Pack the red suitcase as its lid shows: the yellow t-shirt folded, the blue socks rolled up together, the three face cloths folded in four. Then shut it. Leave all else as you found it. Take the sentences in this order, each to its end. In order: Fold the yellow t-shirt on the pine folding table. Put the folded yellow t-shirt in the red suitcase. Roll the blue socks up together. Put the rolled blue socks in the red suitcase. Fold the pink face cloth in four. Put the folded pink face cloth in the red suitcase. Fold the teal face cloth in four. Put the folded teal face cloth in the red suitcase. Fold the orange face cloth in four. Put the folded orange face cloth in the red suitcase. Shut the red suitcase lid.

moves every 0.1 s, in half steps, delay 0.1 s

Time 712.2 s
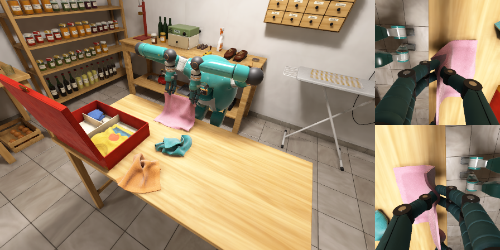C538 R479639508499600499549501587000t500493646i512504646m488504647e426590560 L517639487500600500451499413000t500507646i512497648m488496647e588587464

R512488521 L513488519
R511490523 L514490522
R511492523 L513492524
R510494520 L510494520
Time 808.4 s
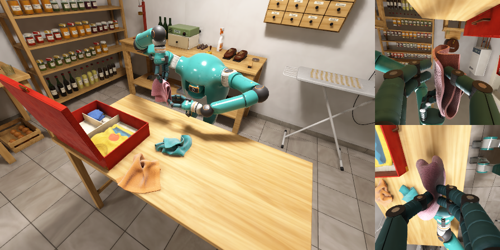C538 R469609486505599487550509586003t500485645i512505647m488505647e428580551 L483635481413504549451500413020t500519645i512482646m488482646e604611466

Lt500496500i500504500m500504500
L498498504t500496500i500504500m500505500
L498498504t500496500i500504500
Lt500496500i500504500m500505500
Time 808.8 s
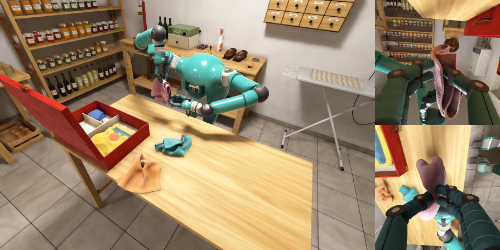C538 R469609486505599487550509586003t500485645i512505647m488505647e428580551 L483635482413504549451500413010t500514645i512487646m488487646e604611466

Lt500496500i500504500m500505500
Lt500496500i500504500m500505500
Lt500496500i500505500m500505500
Lt500495500i500505500m500505500
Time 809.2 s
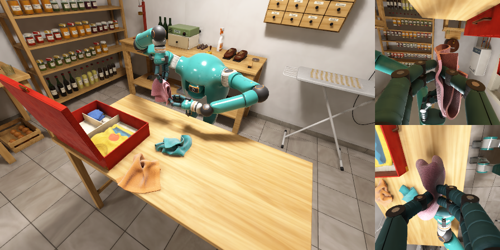C538 R469609486505599487550509586003t500485645i512505647m488505647e428580551 L482635482413504549451500413002t500510646i512491647m488492647e604611466

Lt500494500i500506500m500506500
Lt500499499i500507499m500508499
Lt500496498i500504498m500505498
Lt500484493i500511495m500512494
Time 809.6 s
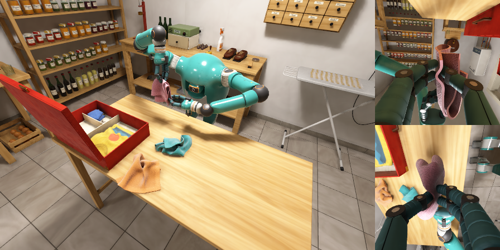C538 R469609486505599487550509586003t500485645i512505647m488505647e428580551 L482635482413504549451500413000t500510647i512494648m488493648e604611466

Lt500474487i500518491m500519490
Lt500468481i500523487m500525486
hold
hold
Lt500471482
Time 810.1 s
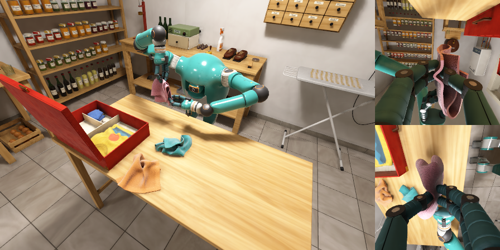C538 R469609486505599487550509586003t500485645i512505647m488505647e428580551 L482635482413504549451500413000t500508646i512495647m488494648e604611466

hold
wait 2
R500486500499500497500t500527486i500477487m500478488 L500486500
R500470500t500518491i500487492m500488493 L501472498499500497500
R499458502499500497500t500500498i500507498m500508498e513480506 L501460498497500496500
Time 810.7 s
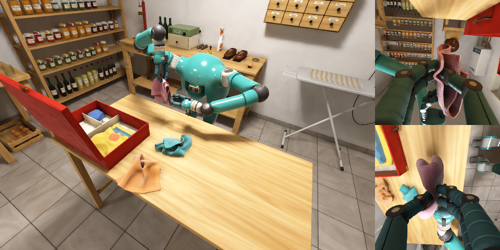C538 R469607486506599487550508586003t500485645i512505647m488505647e428580551 L482633482413504549451500413000t500508646i512495647m488494648e604611467

R498454504497500496500t500487500i500519499m500520499e512478508 L503456499496500494500
R496458503496500494500t500485501i500522500m500522500e507484510 L504456497495500491500
R494466504497500492500t500486501i500519500m500518500 L504460497493500490500
R489472504496500489500t500495500i500509500m500508500 L504466497492500488500
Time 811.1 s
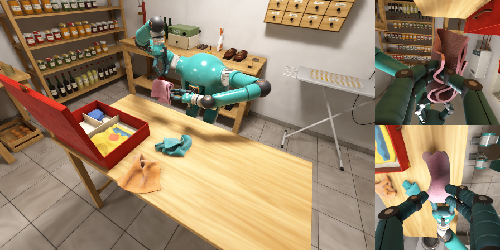C538 R468598487509598485550508586034t500473645i512524647m488525646e430576552 L483624481413510549451500413000t500508646i512495647m488494648e605604468

R489472504494500489500t500499500i500502500m500501500 L504468497492500485500
R489474506494500489500 L504470497492500485500
R487476509494500489500 L504472497492500485500
R484480510494500489500 L504474497492500485500
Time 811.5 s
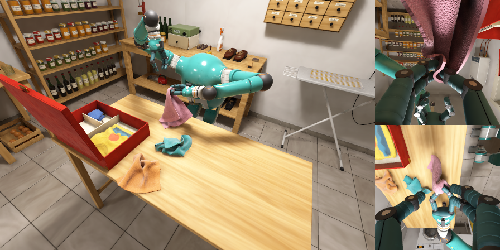C538 R466591488518596481551507586041t500470645i512529647m488528646e428576555 L484617480415524548451500413000t500508646i512495647m488494648e605594472

R482482509495500487500 L504476497490500484500
R482484509495500487500 L504478497491502482500
R482486509494498489500 L504476495492502483500
R482488509494498489500 L504476495492500485500
